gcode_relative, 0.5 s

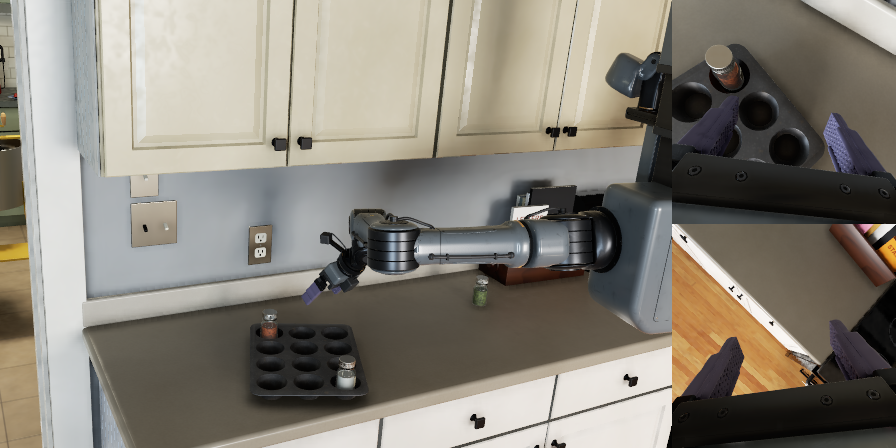R 274 -359 434, 42 33 -85, 86 -45 25, 94. L 518 577 144, 55 32 -78, 50 -87 0, 94. Base. Camera -1092 1113 887, 90 -31 -31, -31 -95 6

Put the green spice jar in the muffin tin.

T2 G91 G1 X19.0 Y-119.7 Z9.2 A-0.1 B0.3 C-9.3 S93.5
